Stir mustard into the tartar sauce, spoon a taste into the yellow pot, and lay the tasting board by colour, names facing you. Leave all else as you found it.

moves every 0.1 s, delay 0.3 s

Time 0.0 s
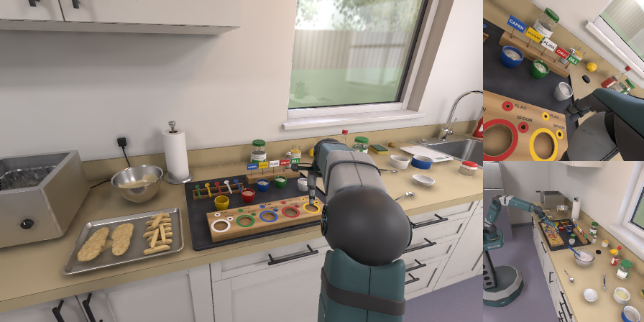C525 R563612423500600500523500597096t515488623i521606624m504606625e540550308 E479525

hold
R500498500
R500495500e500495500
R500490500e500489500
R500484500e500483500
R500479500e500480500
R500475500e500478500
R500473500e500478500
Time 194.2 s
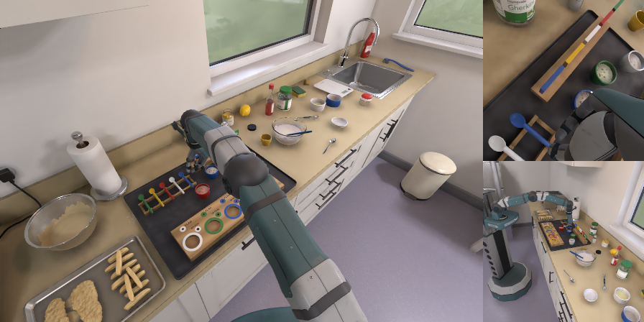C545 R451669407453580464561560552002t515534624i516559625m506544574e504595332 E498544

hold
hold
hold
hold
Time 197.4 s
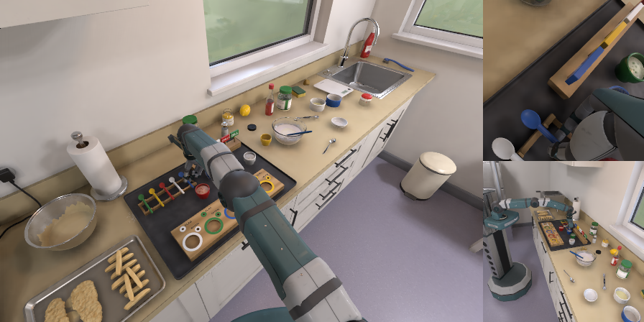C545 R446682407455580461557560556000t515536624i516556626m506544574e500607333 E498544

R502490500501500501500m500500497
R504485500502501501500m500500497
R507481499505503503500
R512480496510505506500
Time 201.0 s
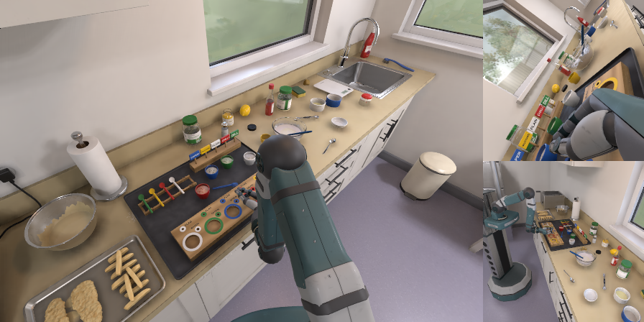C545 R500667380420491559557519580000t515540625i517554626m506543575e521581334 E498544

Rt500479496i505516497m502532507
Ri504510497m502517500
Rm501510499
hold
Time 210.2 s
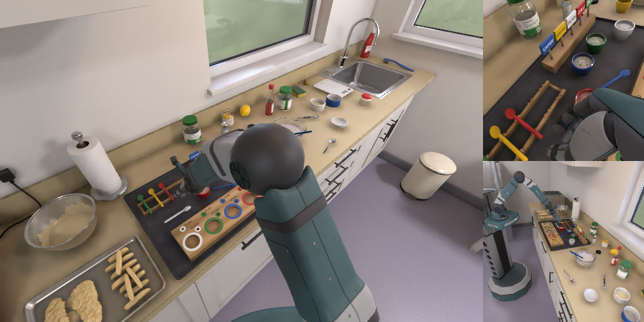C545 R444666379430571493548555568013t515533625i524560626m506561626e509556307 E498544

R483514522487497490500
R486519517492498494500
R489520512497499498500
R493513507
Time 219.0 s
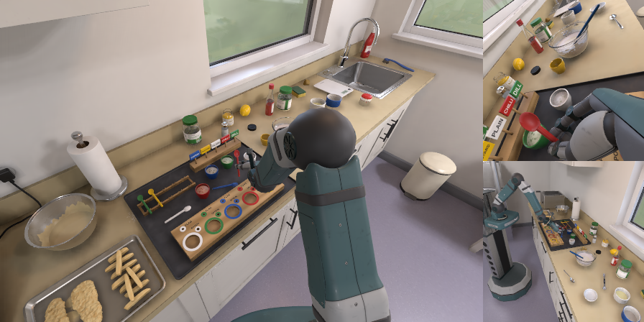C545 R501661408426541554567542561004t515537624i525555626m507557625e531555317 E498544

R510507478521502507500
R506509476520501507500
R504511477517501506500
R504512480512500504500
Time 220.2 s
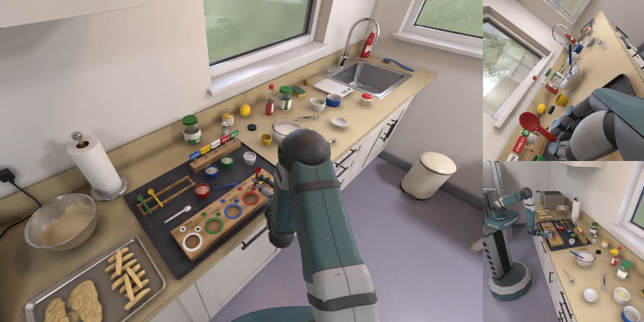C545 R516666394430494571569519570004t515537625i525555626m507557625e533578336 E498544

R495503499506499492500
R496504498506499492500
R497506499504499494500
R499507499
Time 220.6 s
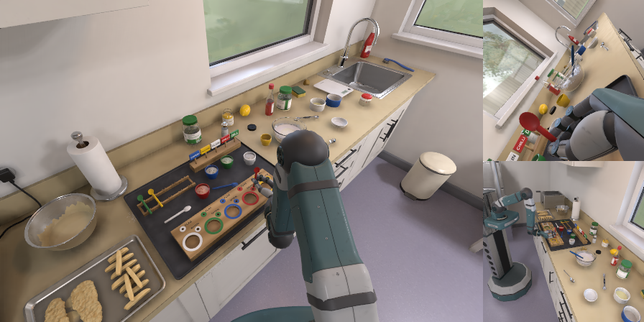C545 R515667394429495570569515571004t515537625i525555626m507557625e532580336 E498544

R500507500
R500506500
R500504500
hold
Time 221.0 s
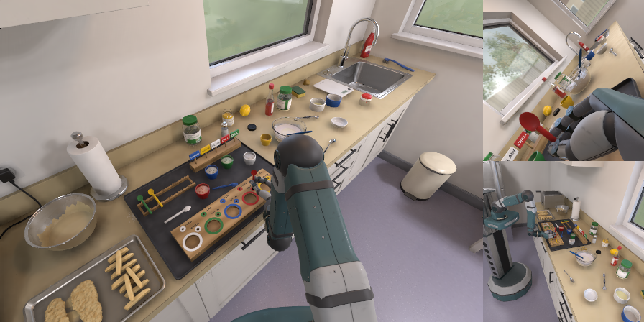C545 R514669393428497569569505572004t515537625i525555626m507557625e531584338 E498544

hold
R501501500
R501503500
R500505500
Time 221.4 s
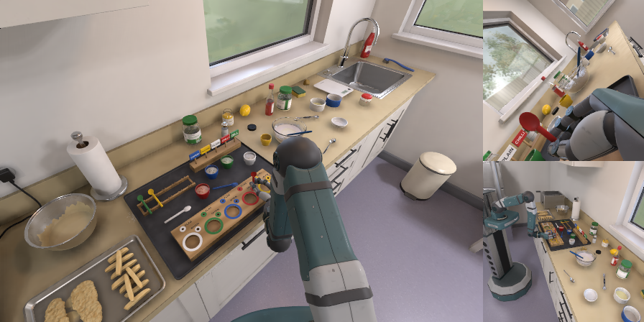C545 R514671393428497569569505572004t515537625i525555626m507557625e531586339 E498544

R500506500
R500505500
hold
hold
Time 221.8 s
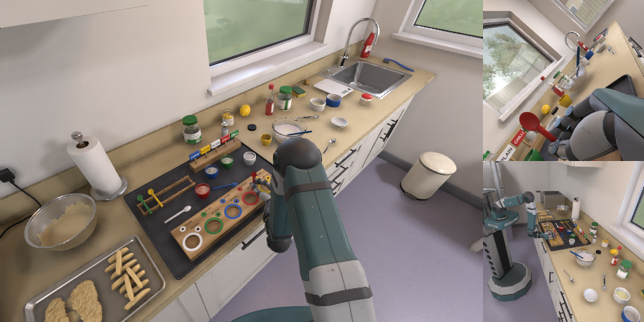C545 R514672393428497569569505572004t515537625i525555626m507557625e531587339 E498544

hold
Rt501503499i499498499m500499500
Rt500501500i500499500m500499500
Rt500498500i500502500m500502500
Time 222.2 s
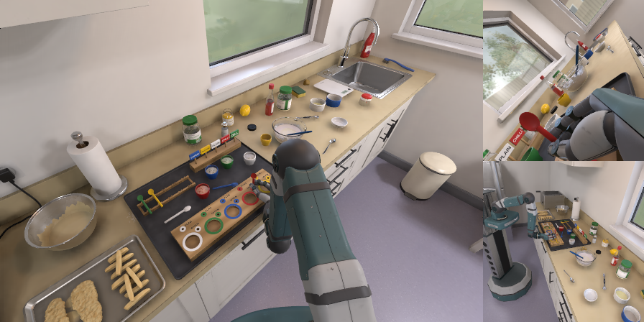C545 R514673393428497569569505572004t515537625i525555626m507557625e531588340 E498544

Rt500496500i500504500m500504500
Rt500494499i500506499m500506499
Rt500496499i499505499
Rt500499499i499502500m500501500
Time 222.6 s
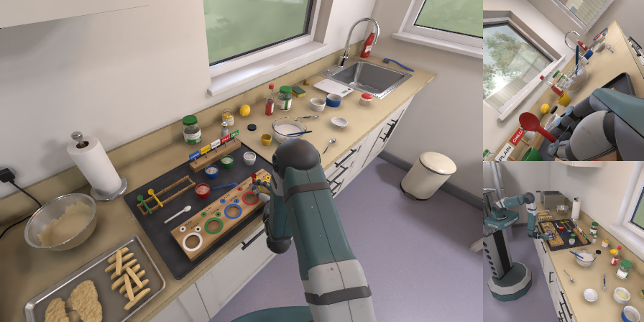C545 R514673393428497569569505572006t515536626i525556626m507557626e531588340 E498544

Rm500499500
R501500499499500500500i500499500
R503499497498500500500t500501500
R506497495494501499500
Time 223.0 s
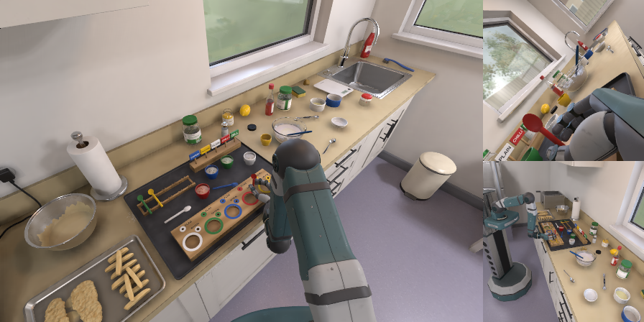C545 R514673393428497569569505572016t515531624i524562625m507563625e531588340 E498544

R509494492488502498500
R511487491480502497500
R511477492472502496500
R508468495467502495500
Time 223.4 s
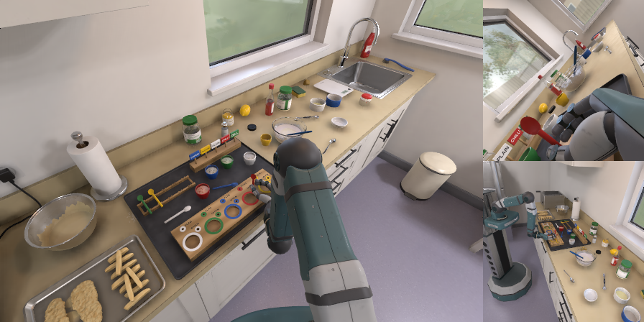C545 R515673392428500570570507571014t515533624i524561625m507562625e532585339 E498544

R504462499466501495500
R499461503465499495500
R489463506465497495500
R477468506467494494500
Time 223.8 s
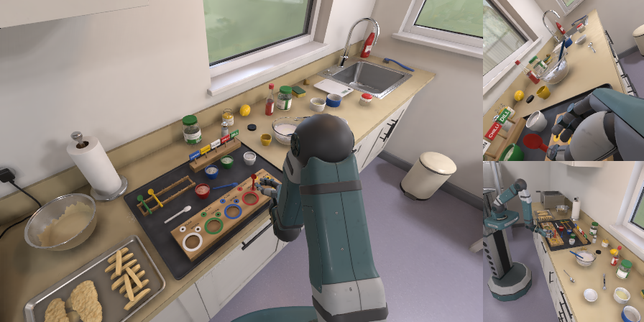C545 R519666390431528567572528563013t515533624i524561625m507562625e536559322 E498544

R462479503472491494500
R450491500478488495500
R442498498484487496500
R440500497488487496500
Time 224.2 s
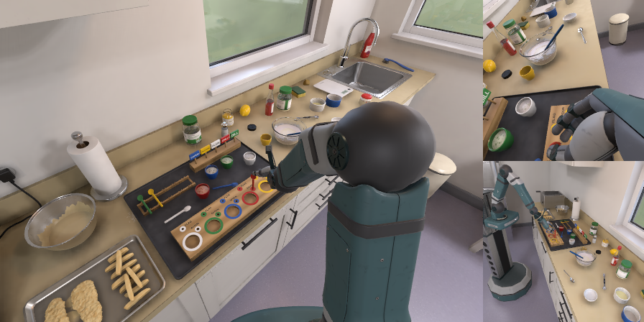C545 R515652391432559544573549547013t515533624i524561625m507562625e538541297 E498544

R439500497490487496500
R439501497491487496500
R439501496492488496500
R439500496492489496500
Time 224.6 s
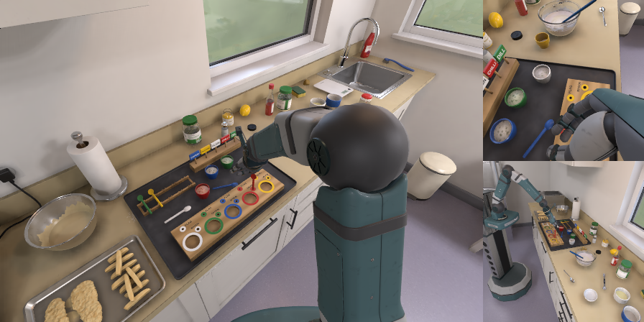C545 R494650389432571516569556546013t515533624i524561625m507562625e532543298 E498544

R438499496492489496500
R438500496492489495500
R439501496492489495500
R441503496492490495500
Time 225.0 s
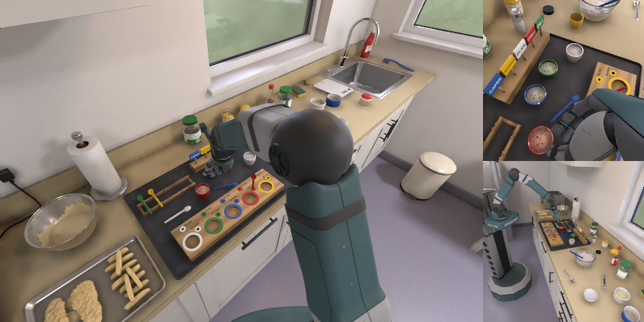C545 R470650387435576495564558551013t515533624i524561625m507562625e521549305 E498544

R443509497492491494500
R447518498492492494500
R458529499493494494500
R471537501494496495500
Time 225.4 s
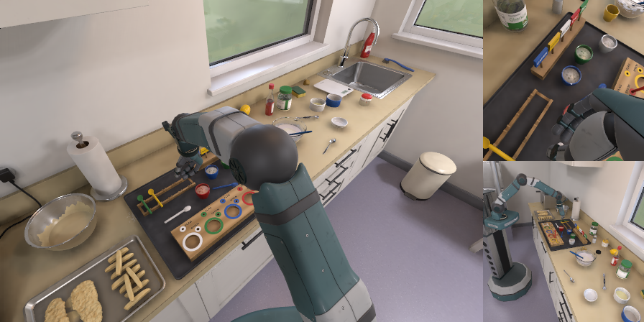C545 R445651385443579476560560553013t515533624i524561625m507562625e508560312 E498544

R483541504497498497500
R489539507499499499500
R491532509
R493523508500500500500
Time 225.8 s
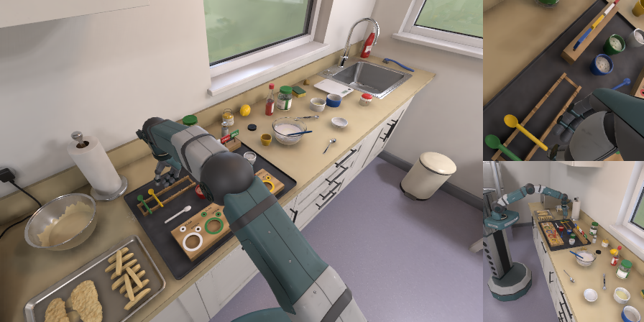C545 R428661384453580463561560552013t515533624i524561625m507562625e494582320 E498544

R496512505
hold
hold
hold
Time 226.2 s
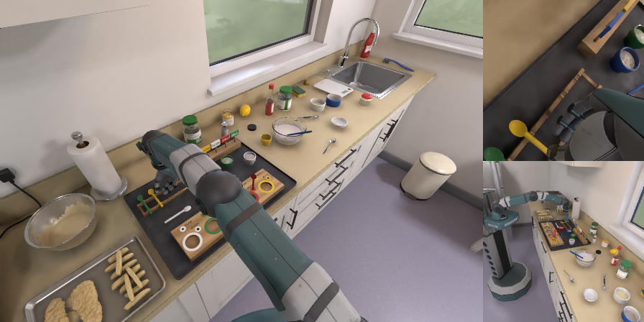C545 R424675387454580461561560552013t515533624i524561625m507562625e490598323 E498544

R498502499
R496504497500499500500
R494507494
R493509493500499500500
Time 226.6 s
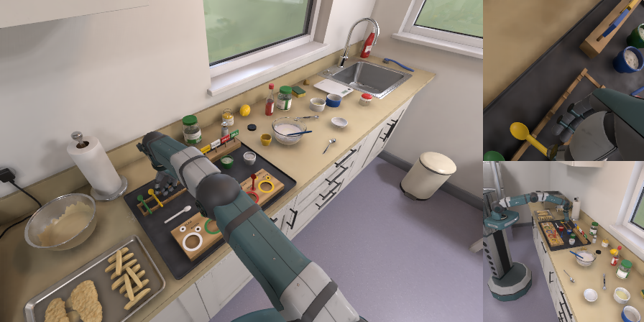C545 R424676387454580461561560552013t515533624i524561625m507562625e490599324 E498544

R494509494500499500500
R495508496
R497506497500499500500
R497506497
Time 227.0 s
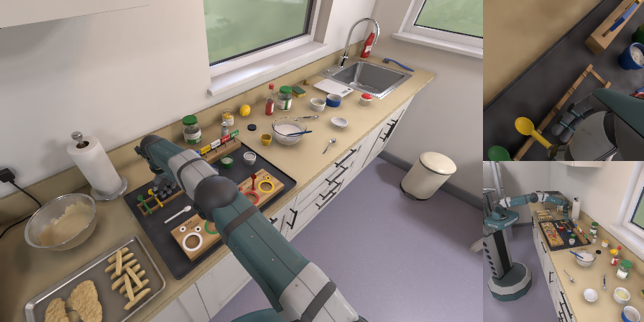C545 R422679385455580460560560552013t515533624i524561625m507562625e488601323 E498544

hold
hold
Rm500501501
hold
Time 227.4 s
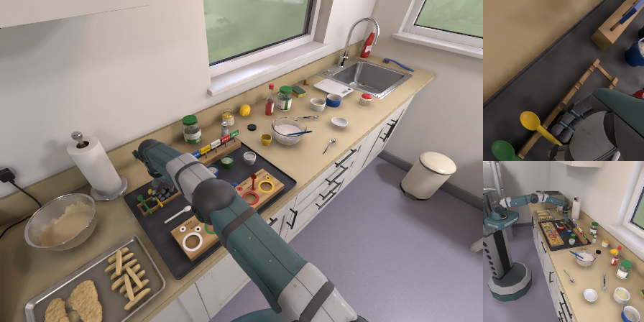C545 R420682384455580460560560553013t515533624i524561625m507561625e487603323 E498544

Rt500505500i500495500m500497501
Rm500496501
Rt500505500i500495500m500495500
Rt500501500i500495500m500495500
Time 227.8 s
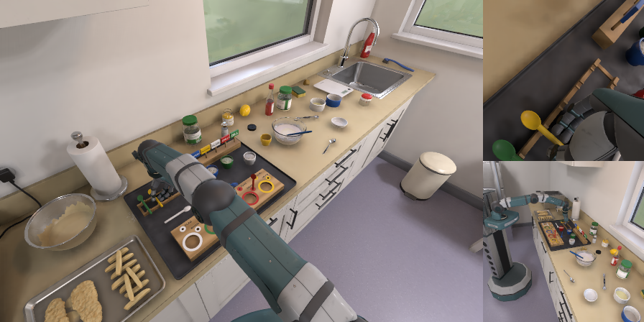C545 R420682384455580460560560553013t515533624i524561625m507560625e487603323 E498544

Rt500503499i500499499m500499499
Rt501506498i499498499m499498499
Rt501507498i499500499
Rt500507498i499497499m500497499
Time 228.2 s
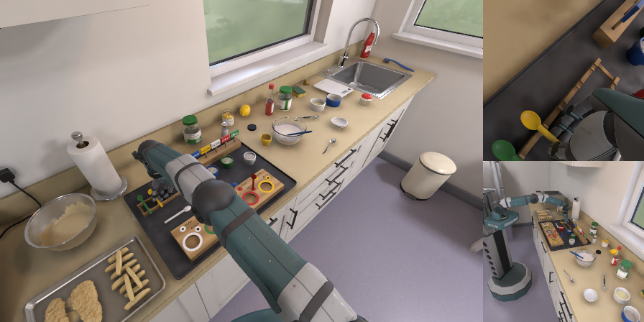C545 R420682383455580460560560553005t515536625i524556626m507556626e487603323 E498544

hold
hold
R500497500
R501493500
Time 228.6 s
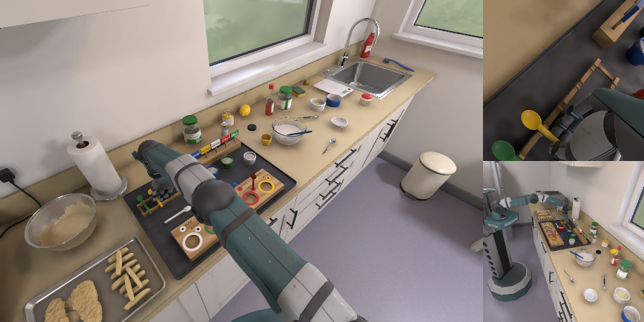C545 R420682383455580460560560553004t515537624i524556625m506556626e487603323 E498544

R505486502502501502500
R511480504503502503500
R522473508507504506500
R534472511510507509500
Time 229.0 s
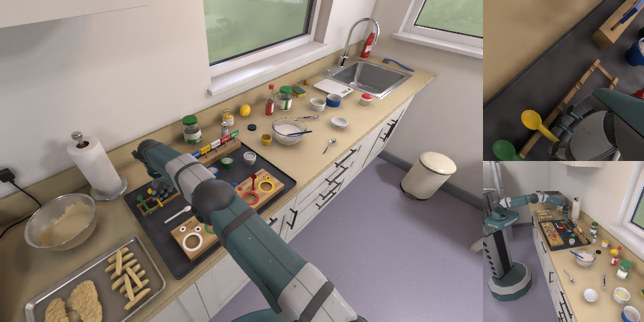C545 R420681383455580460560560553004t515537624i524556625m507556626e487602322 E498544

R545476514512509510500
R552483515512510510500
R555490518512511509500
R556493519512511508500
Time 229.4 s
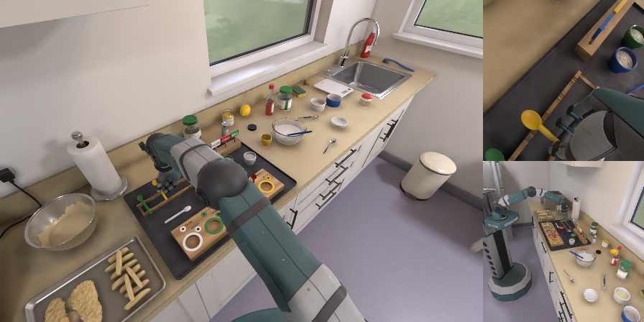C545 R427671387447579470558560555004t515537624i524556625m507556626e495582320 E498544

R557495519511512508500
R557495519511512507500
R557495520512512507500
R556495521513512507500
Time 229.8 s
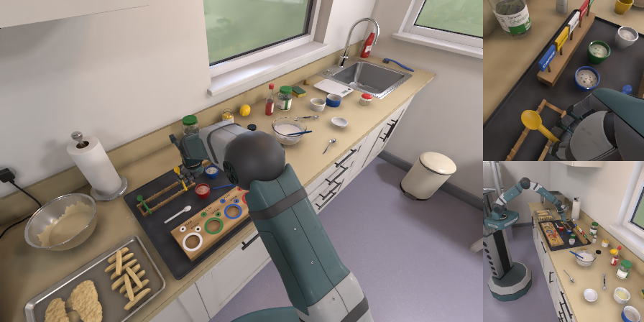C545 R448666395433574493558558557004t515537624i524556625m507556626e508564316 E498544

R556495520513512506500
R556495520512512506500
R556496520512512505500
R556496520513512505500
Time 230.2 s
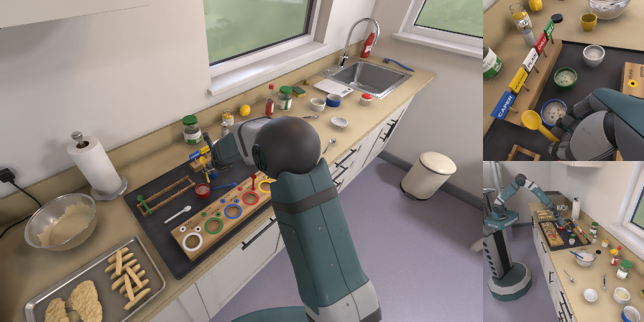C545 R470663404427566517562555556004t515537624i524556625m507556626e519557315 E498544

R556496520514511504500t501506498m499496498
R556495520514511504500
R556495521514512504500
R556496520514512504500
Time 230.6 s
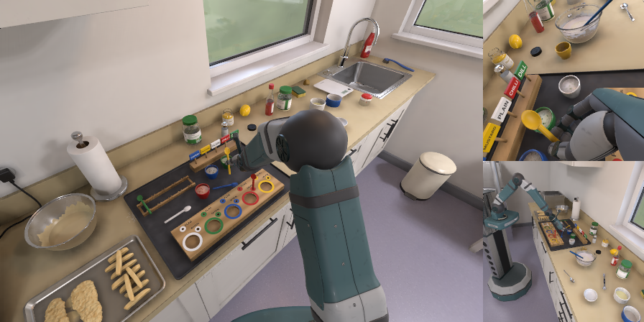C545 R492661412426555540567550555004t515537624i524556625m507556626e528555316 E498544

R553497518514511503500
R549498513515510503500
R537502501517508503500
R525506489520505503500
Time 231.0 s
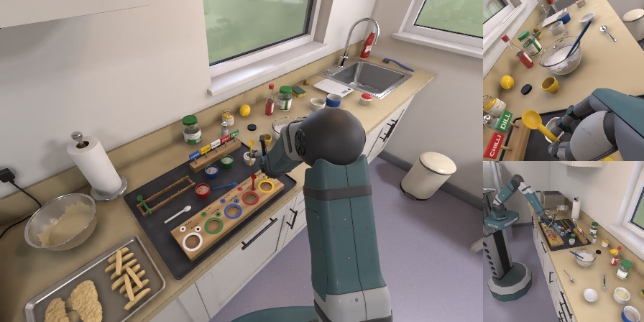C545 R515658422432541561573543553004t515537624i524556625m506556625e536557320 E498544

R514510478522503503500
R507512471523502503500
R503515470520501503500
R501516474516500503500
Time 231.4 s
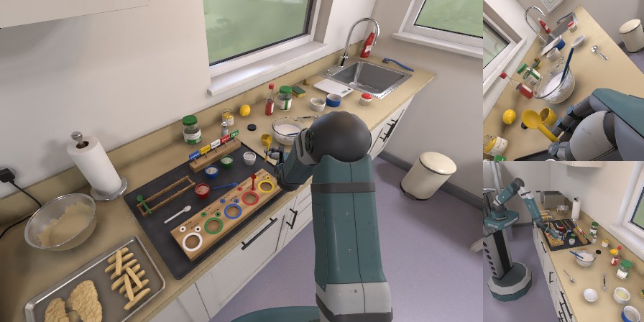C545 R530658423438522575577534554004t515537624i524556625m506556625e541562325 E498544

R500516480510500502500
R500514486505500501500
R499509493
hold
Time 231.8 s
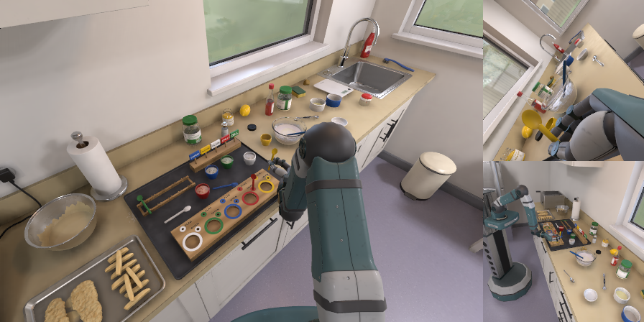C545 R532662412439498579577521560004t515537624i524556625m506556625e542574334 E498544

hold
R500500500
hold
R499501499502500496500
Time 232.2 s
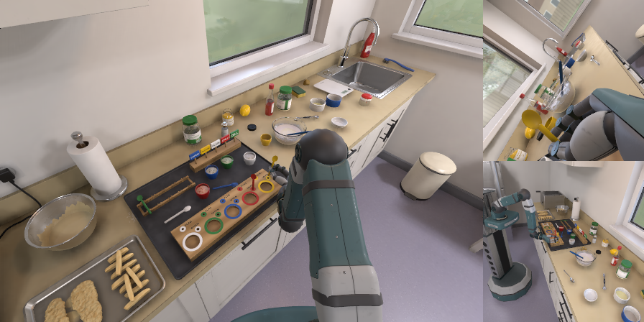C545 R532666409439494579577519561004t515537624i524556625m506556625e542579337 E498544

R497502499503499491500
R495503499504499487500
R495503499505499487500
R497505499504499491500
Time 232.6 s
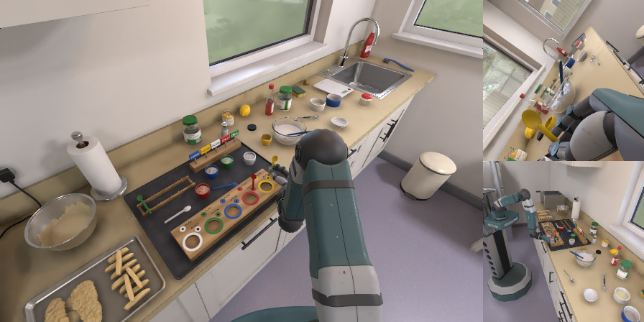C545 R532666409439495579577517561004t515537624i524556625m506556625e542580337 E498544

R499507499
R499507499500500499500
R500507500
hold
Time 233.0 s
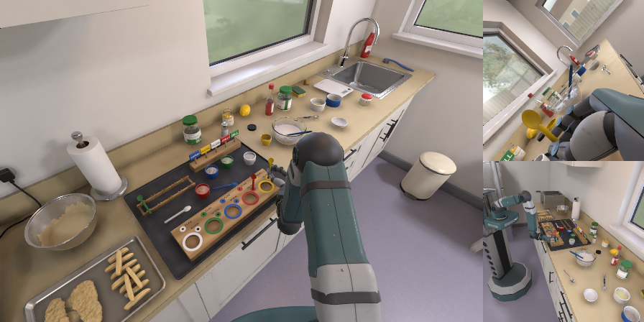C545 R531668408437500578578501563004t515537624i524556625m506556625e541583339 E498544

hold
hold
hold
R500502500
